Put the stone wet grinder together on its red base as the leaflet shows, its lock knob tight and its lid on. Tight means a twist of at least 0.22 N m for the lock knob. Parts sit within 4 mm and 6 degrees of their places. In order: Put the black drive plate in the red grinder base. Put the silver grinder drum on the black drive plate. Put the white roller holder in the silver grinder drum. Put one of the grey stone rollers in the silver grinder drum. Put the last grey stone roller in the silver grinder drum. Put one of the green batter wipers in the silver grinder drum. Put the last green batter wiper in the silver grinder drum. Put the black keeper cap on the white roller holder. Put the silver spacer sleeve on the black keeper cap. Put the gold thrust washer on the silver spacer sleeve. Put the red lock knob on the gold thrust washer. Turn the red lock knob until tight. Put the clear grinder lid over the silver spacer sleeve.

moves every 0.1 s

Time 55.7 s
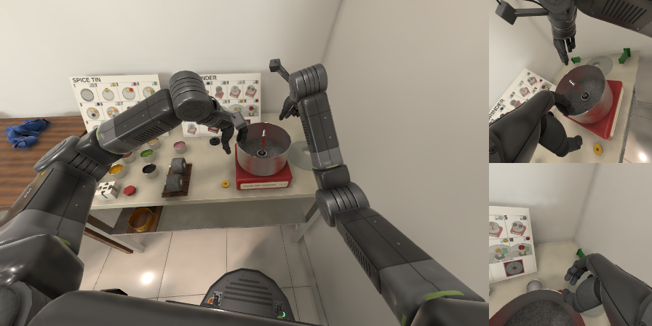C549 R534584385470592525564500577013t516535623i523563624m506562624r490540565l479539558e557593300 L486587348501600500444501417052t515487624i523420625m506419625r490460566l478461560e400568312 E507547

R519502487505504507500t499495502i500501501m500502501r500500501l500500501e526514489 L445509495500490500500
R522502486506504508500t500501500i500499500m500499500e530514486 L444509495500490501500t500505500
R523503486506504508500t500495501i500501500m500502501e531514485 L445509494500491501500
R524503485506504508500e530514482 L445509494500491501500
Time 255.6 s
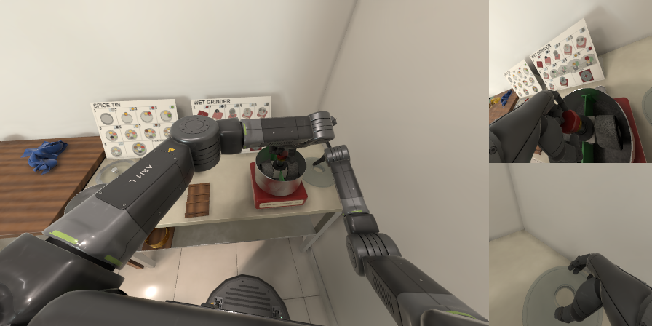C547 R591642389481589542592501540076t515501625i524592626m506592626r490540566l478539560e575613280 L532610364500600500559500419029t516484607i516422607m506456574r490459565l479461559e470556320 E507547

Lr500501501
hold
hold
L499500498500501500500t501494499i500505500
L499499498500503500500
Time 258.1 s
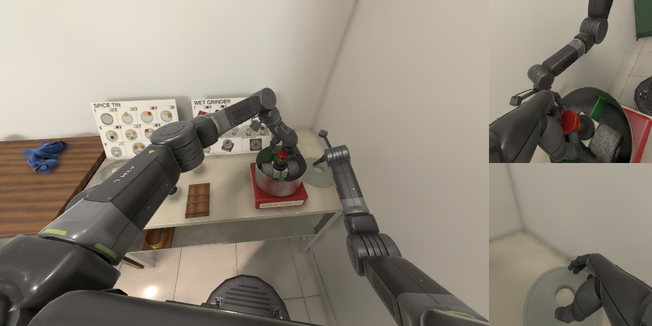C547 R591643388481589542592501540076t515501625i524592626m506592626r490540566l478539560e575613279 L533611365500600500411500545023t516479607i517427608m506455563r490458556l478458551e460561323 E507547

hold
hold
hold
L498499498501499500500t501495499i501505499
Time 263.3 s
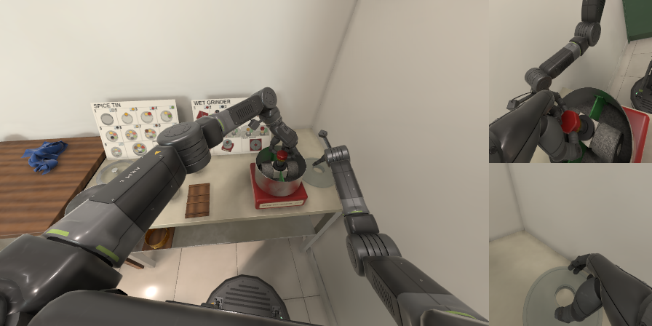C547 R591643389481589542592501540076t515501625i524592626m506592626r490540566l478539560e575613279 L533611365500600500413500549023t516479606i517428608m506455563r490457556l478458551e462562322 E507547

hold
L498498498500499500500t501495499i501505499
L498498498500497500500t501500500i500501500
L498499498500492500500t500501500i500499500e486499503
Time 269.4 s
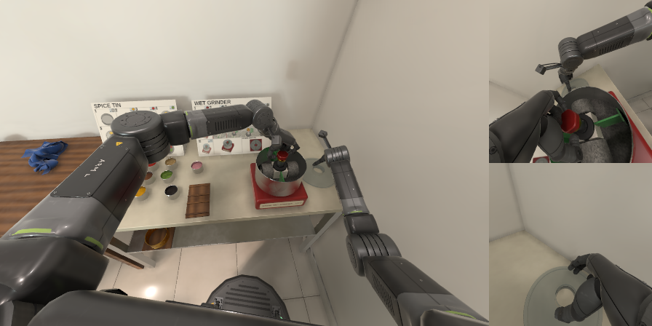C547 R591643389481589542592501540076t515501625i524592626m506592626r490540566l478539560e576613279 L532612365500600500406500466030t516484607i517422608m506455563r490457556l478458551e439557326 E507547

L500498498500461499500m500502507r500501503l500501503e496486500
L499498498500460500500m500502508r500502507l501502506e503503500
L499499498500454500500m500500506r500501504l500500503e512517500
L499500499500448500500m500499504r500500504l500500503
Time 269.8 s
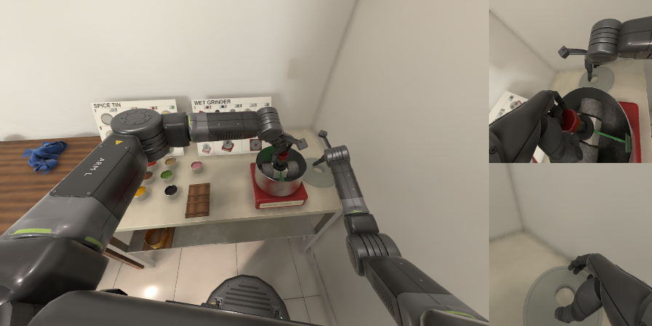C547 R591643389481589542592501540076t515501625i524592626m506592626r490540566l478539560e576613280 L532611365500600500440500420029t516484607i516422608m506457572r490459562l478460557e440555326 E507547

L499498499500443500500m500500502r500500502l500500502
L500498499500441500500m500500502r500500502
L500499498500440500500m500500501
L499500498500441500500r500500502l501500501e557503489
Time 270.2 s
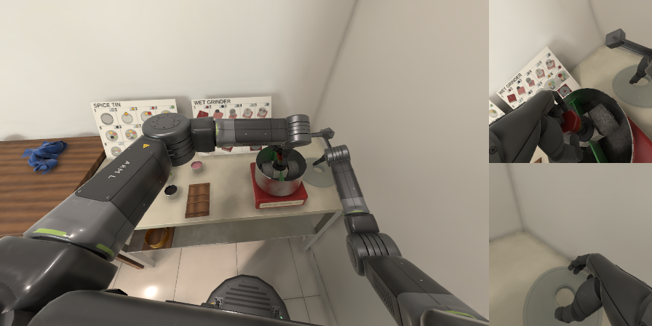C547 R591642389481589542592501540076t515501625i524592626m506592626r490540566l478539560e576613280 L532611365501600500516500401029t516484607i516422608m506457574r490459564l478460558e455557325 E507547

L499499497500449501500r500501501
L498499497499460501500r500501501e543497487
L498500497499477501500l500501501
L498499499500490501500
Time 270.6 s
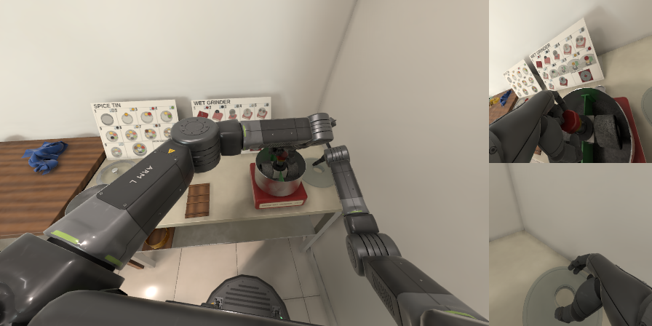C547 R591643389481589542592501540076t515501625i524592626m506592626r490540566l478539560e575613280 L532612364500600500559500419029t516484607i516422608m506457574r490460566l479461559e470558320 E507547

L498499499
hold
hold
L499499499500501500500t500495500i500504500
L499499499500502500500
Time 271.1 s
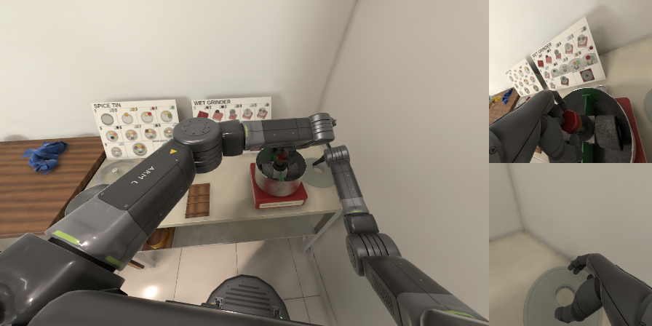C547 R591643389481589542592501540076t515501625i524592626m506592626r490540566l478539560e575613280 L532612364500600500559500419028t516483607i516423608m506457574r490460566l479461560e471558320 E507547

L499498499500507500500i501505500
L499498499500514500500t501497500i501505500
L498499499500525499500t500499499i501503499
L498499499500536499500t500494498i501508497m500500497r500500498l501499498
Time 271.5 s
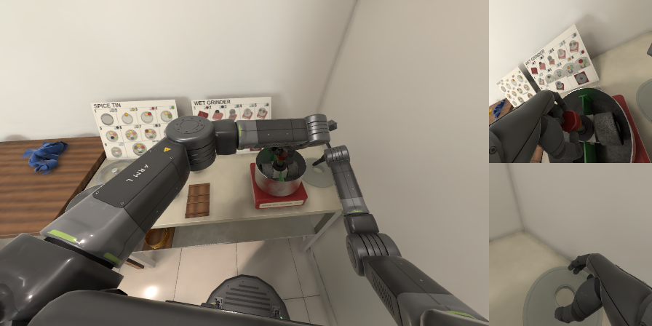C547 R591643389481589542592501540076t515501625i524592626m506592626r490540566l478539560e575613280 L532612365500600500543500410023t517480607i516426608m506457574r490460566l479461560e466557322 E507547

L498499499500545500500t500488496i502513494r500500497l501500497e458494511
L499499499500549500500t500487496i502513494m500500497
L499498499500543500500t500486496i502514495m500500497r500500497l501500497
L499498499500535499500t500486496i502515495m500500497r500500497
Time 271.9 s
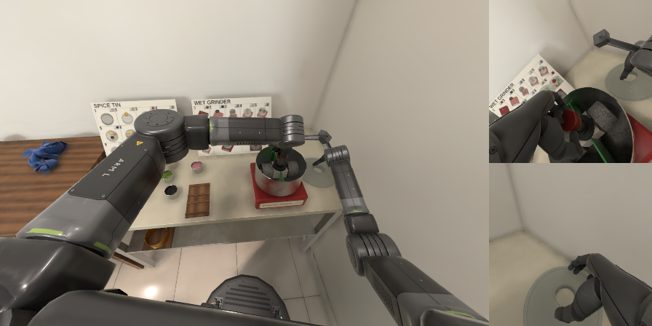C547 R591643389481589542592501540076t515501625i524592626m506592626r490540566l478539560e576613280 L532612365500600500484500401022t518479606i517427607m506457571r490460563l479461557e450556325 E507547

L500498499500526499500m500500497l500500498
L500498499500521499500m500500497r500500497l500500498e486498501
L500498499501519499500
L499498499501518500500m500500497r500499497l500499498
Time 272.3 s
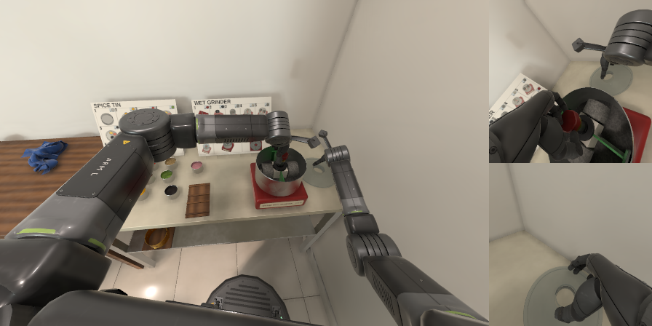C547 R591643389481589542592501540076t515501625i524592626m506592626r490540566l478539560e576613279 L532612365500600500454500411022t518479607i516427608m506456567r490460559l479461554e443556326 E507547

L500499499500514500500
L500499499500509500500i503515494m500500497l500499498
L499499498500507499500
L499499498500506499500m500499498r499499499l500499499
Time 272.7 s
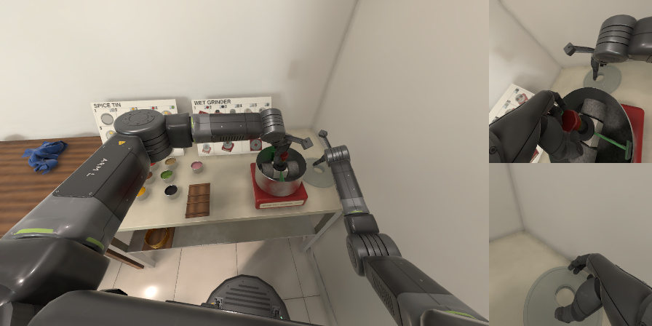C547 R591643389481589542592501540076t515501625i524592626m506592626r490540566l478539560e576613279 L532612365500600500441500419022t518479607i516427608m506456564r490459557l479460552e441556326 E507547

L500499498500507500500
L500498498501507500500
L500498498501507500500t498486495m500499500r500499499l500499499
L500499498500506499500
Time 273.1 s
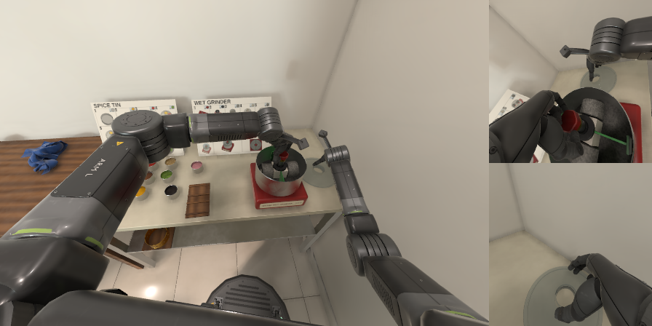C547 R591643388481589542592501540076t515501625i524592626m506592626r490540566l478539560e576613279 L532612365500600500435500424023t519479607i516427608m506455563r490458557l478459551e440556326 E507547

L499499499500499500500
hold
hold
hold
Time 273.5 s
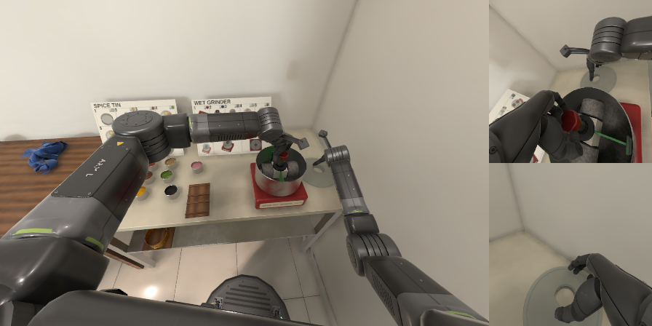C547 R591643389481589542592501540076t515501625i524592626m506592626r490540566l478539560e576613279 L532612365500600500436500423023t518479607i517427608m506455563r490458556l478458551e440557326 E507547

hold
L499498499500503500500
L499498499500506500500
L499498499501507500500
L499498498501507499500
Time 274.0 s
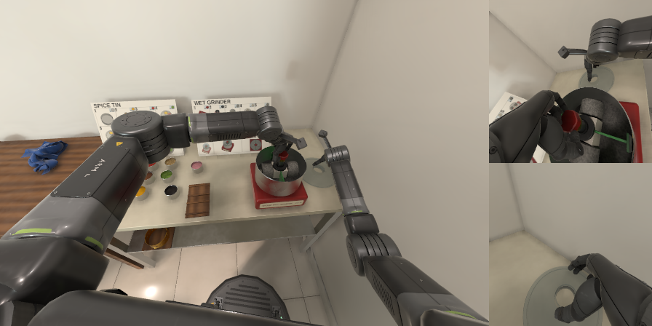C547 R591643389481589542592501540076t515501625i524592626m506592626r490540566l478539560e576613279 L532612365500600500432500426023t519479607i516427608m506455563r490458556l478458551e439557326 E507547

hold
L499498498500503500500
Lt496486495r500499500
hold
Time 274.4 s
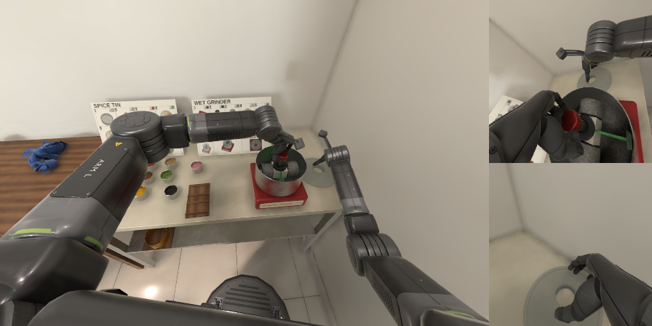C547 R591643389481589542592501540076t515501625i524592626m506592626r490540566l478539560e576613279 L532612365500600500429500429023t519479607i516427608m506455563r490458556l478458551e439557325 E507547

hold
Lt498493498i501508498
Lt501500500i500501500r500501500
Lt500501500i500499500
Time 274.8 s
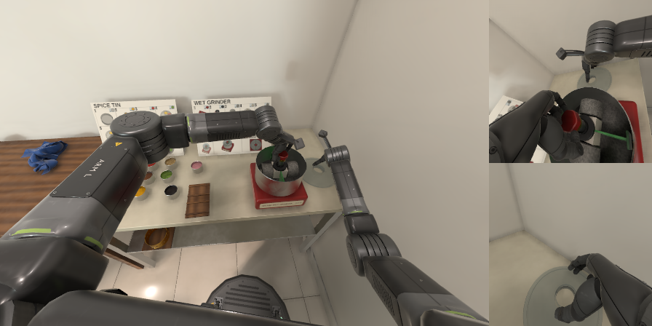C547 R591643388481589542592501540076t515501625i524592626m506592626r490540566l478539560e576613279 L532611365500600500429500430024t519479607i516426608m506455563r490458556l478458551e439557326 E507547

Lt500502500i500499500
Lt498503500i500498499
L499499499t499503500i500498499
Li500497499
Lt500502500
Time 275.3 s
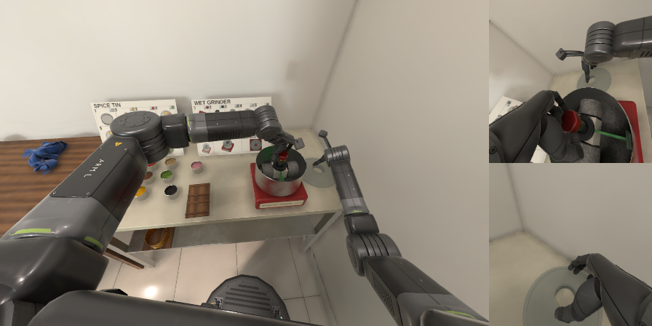C547 R591643389481589542592501540076t515501625i524592626m506592626r490540566l478539560e576613280 L532611365500600500429500430029t518483607i516422608m506455563r490458556l478458551e439557326 E507547

Li500499500m500501504r500500503l500501503
Lt499500500m500502507r500501504
L499494499t498500500i500501500m500502507r500503505l501502506
L499485499m500500506r500501506l500501503
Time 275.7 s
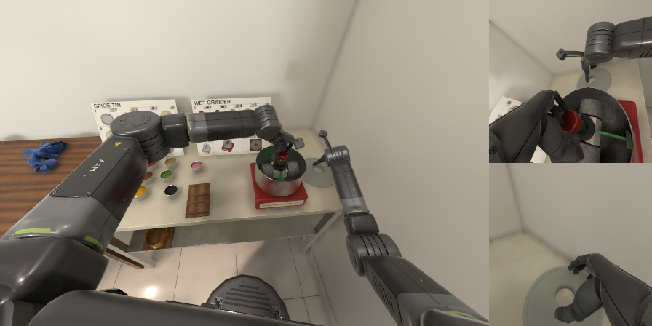C547 R591643389481589542592501540076t515501625i524592626m506592626r490540566l478539560e576613280 L532610365500600500428500430029t517484607i516422608m506457570r490460561l478460555e439557326 E507547

L499477499m500500505l501502503
L498474499r500499503l501501503
L498478499m500500502r500500502
L499487499r500500502
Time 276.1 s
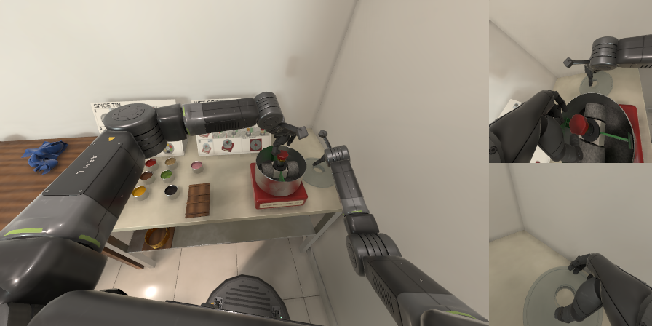C547 R591643389481589542592501540076t515501625i524592626m506592626r490540566l478539560e576613280 L532602365500600500429500430029t516484607i516422608m506457574r490460565l479461558e438553326 E507547

Ll500500501
hold
hold
R499500499 L490500495499497498500e488499499
R499501499 L479502491497492497500e476499498
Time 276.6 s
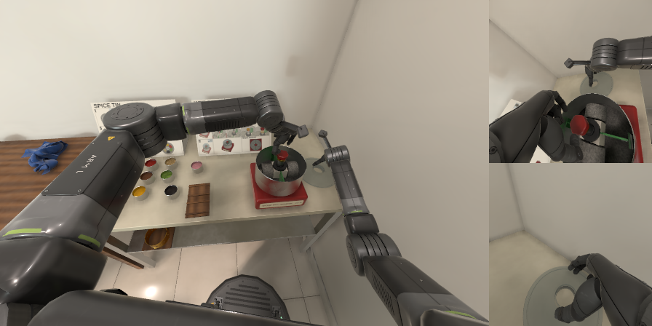C547 R591643389481589542592501540076t515501625i524592626m506592626r490540566l478539560e575613280 L531602364500600500429500429029t516484607i516422608m506457574r490460566l479461559e437552326 E507547

R499502499 L465504486495487495500
R499503498 L456507483494484493500
R499501499 L450506480494481491500
R499502499 L448508479494480491500
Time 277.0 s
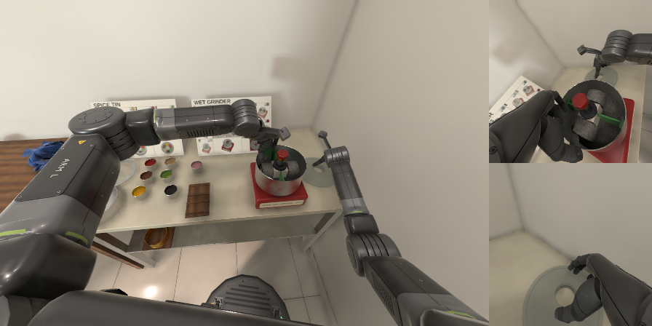C547 R592644389481589542592501540076t515501625i524592626m506592626r490540566l478539560e576613279 L516603358510599494445501416029t516484607i516423608m506457574r490460566l479461559e420554323 E507547

R499502499 L447510478495479491500
R500502499 L447511478495479490500e447511475
R500502499 L448513477496479490500
R500502499 L448515478496479489500
